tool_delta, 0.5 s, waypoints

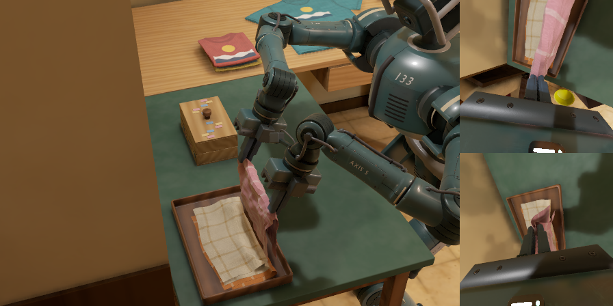R 10 891 1070, -38 92 -11, 88 40 26, 7. L 65 880 878, -38 92 -12, 88 40 26, 2. Base. Camera 1062, -2 63 77, 100 3 0

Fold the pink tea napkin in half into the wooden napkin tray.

R504424533515500500501 L504425533515500500498 B500501500
